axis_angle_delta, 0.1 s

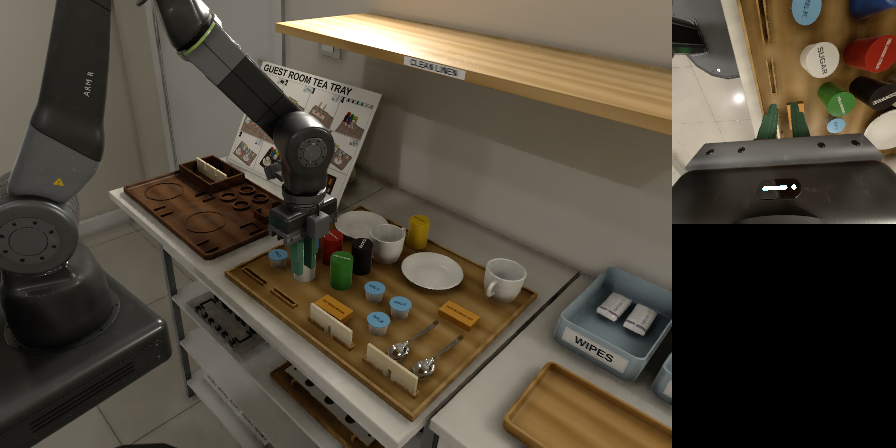R 378 -227 956, 1 1 -100, 100 -8 0, 18. Base. Camera -119 -700 1459, 66 54 -52, 65 -76 4

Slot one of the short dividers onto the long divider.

position: -1.7 -4.9 -1.3; rotation: -0.42 0.56 0.71 0.7
base: 0.0 0.0 0.0
